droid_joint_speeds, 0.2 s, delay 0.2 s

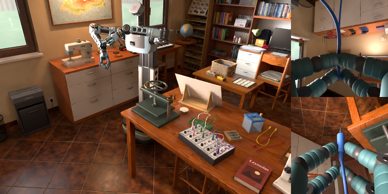R joints 110 54 -121 122 79 -33 -59, 484 -80 1053, 39 52 -76, -70 70 12, 5, tips 19 -8 131, 19 13 131, -19 5 130, -19 -5 130. L joints 116 42 -96 109 -99 41 126, 550 -8 1287, 61 -61 -50, 71 71 0, 0, tips 19 4 109, 19 -7 109, -19 -6 129, -19 7 129. Torso joints 780. Base. Camera 1825 1258 1730, -73 -49 -47, -56 83 0

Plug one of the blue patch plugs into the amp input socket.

[0.00, -0.01, 0.00, 0.00, -0.01, 0.00, 0.01, 1.00, 0.000, 0.000, 0.000, 0.000, 0.000, 0.000, 0.000, 0.000, 0.000, 0.000, 0.000, 0.000, 0.00, 0.01, 0.00, 0.00, 0.00, 0.00, 0.00, 1.00, 0.000, 0.000, 0.000, 0.000, 0.000, 0.000, 0.000, 0.000, 0.000, 0.000, 0.000, 0.000, 0.000, 0.040, -0.013, -0.01]
